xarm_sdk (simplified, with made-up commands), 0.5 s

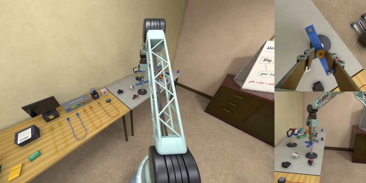R 744 -624 194, 0 0 -100, -67 74 0, 43. Camera 43 150 812, 57 -55 -61, -69 -72 0
arm.set_servo_cartesian([744.3, -623.9, 193.7, -180.0, -0.1, -138.0])
arm.set_gripper_position(207)

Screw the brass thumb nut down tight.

arm.set_servo_cartesian([744.0, -624.0, 193.9, -180.0, -0.1, -92.1])
